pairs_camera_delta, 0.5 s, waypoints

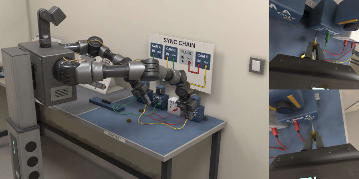R 318 158 2143, 26 78 57, 72 23 -65, 12. L 86 82 2356, 53 80 29, 66 -17 -73, 12. Base. Camera 1745, 0 -94 -34

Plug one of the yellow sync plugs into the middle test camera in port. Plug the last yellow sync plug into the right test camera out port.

R: position x=+9 y=-5 z=+10 grip=-12 | L: position x=+9 y=-2 z=+9 rotation rx=+0.5 ry=+0.2 rz=-0.5 grip=-12 | base forward=+0 left=+0 turn_left=+0.0
